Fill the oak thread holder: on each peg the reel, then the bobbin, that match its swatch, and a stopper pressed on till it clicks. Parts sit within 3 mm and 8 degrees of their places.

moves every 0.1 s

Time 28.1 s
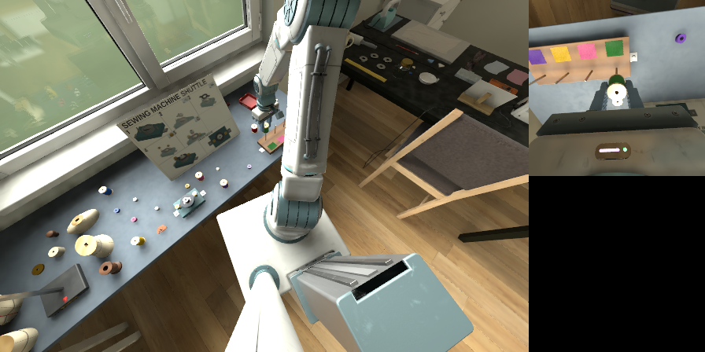C565 R497664388500600500427500432030e518535341

hold
R500501499
R501503499
R501505499
R501505500
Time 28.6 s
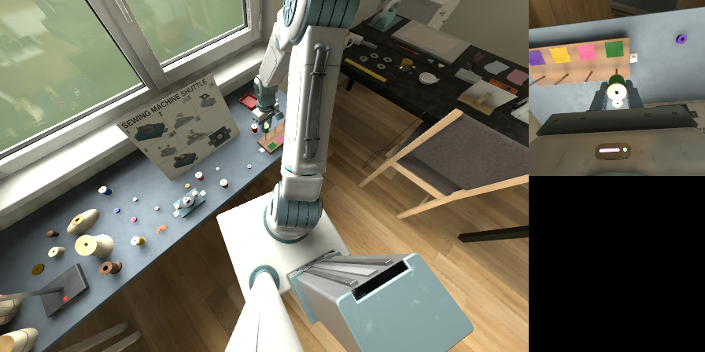C565 R497666388500600500427500432030e517535341

R501505500
R500506500
R500506500
R500505500
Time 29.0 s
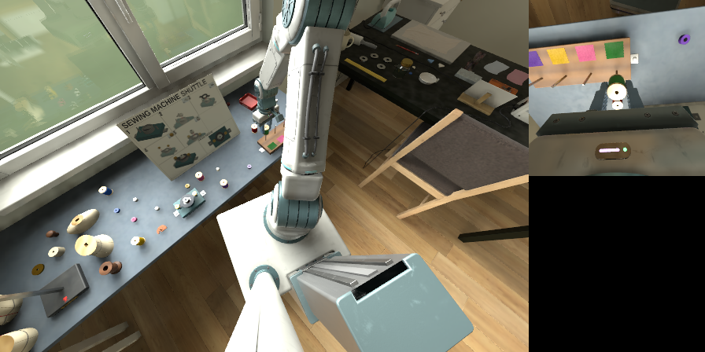C565 R497668388500600500427500432030e517537343

R500504500
hold
hold
hold
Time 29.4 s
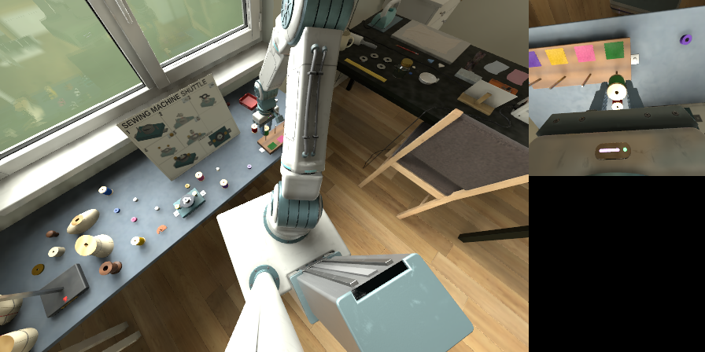C565 R497669388500600500427500432030e517537344

R500512500
R500524500
R500528500
R500524500
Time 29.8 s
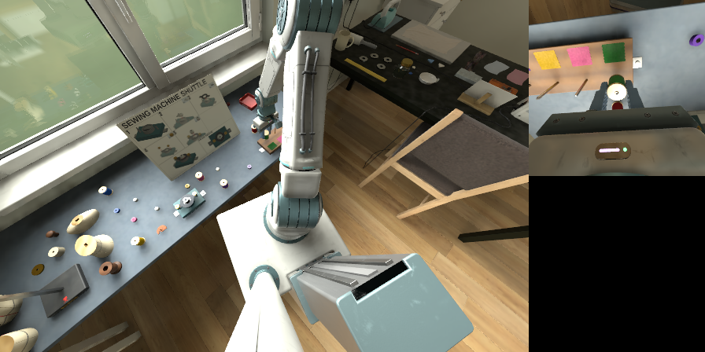C565 R497679388500600500427500432030e515542349

R500517500
R500511500500500500514
R500506499
hold
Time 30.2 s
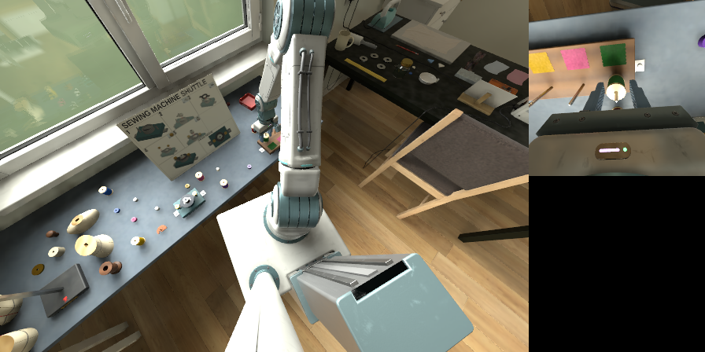C565 R497683388500600500427500432044e514546352

hold
R500497501
R500484503
R500472508501501501500
